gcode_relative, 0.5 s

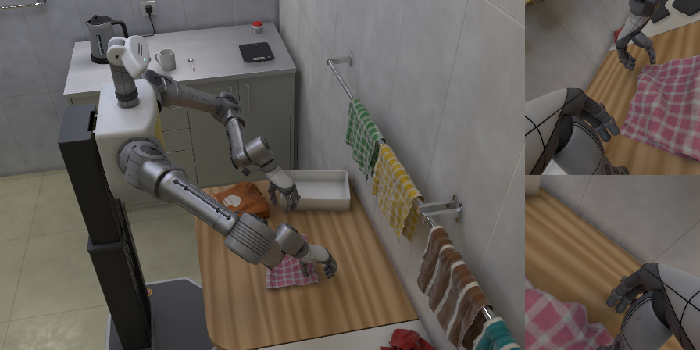R 583 -309 40, 1 0 -100, 100 0 1, 54, tips 13 16 134, 25 87 136, 6 86 136, -11 87 132. L 520 -40 113, 0 0 -100, -70 71 0, 42, tips 14 -21 134, 25 -80 136, 7 -80 135, -11 -80 131. Base. Camera 240 -1406 1400, 12 76 -63, 98 -18 -3

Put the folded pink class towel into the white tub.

T1 G91 G1 X0.0 Y0.9 Z6.6 A0.0 B0.0 C0.0 S54.7
